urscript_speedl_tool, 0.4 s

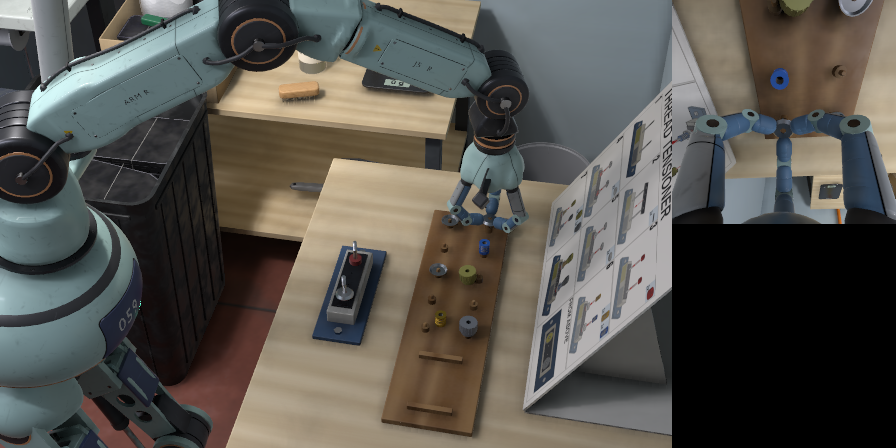R 186 1151 1267, 0 100 -1, -68 1 73, 18, tips 0 -18 132, 15 8 132, -14 8 132. Base. Camera 1182, -3 67 74, 100 4 0

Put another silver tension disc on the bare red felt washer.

speedl(in_tool([0.113, 0.040, -0.128, 0.00, 0.00, 0.19]), a=5)
rq_move(248)
set_thumb([0.000, 0.000, 0.000])
set_index([0.000, 0.000, 0.000])
set_middle([0.000, 0.000, 0.000])
set_base([0.000, 0.000, 0.000])
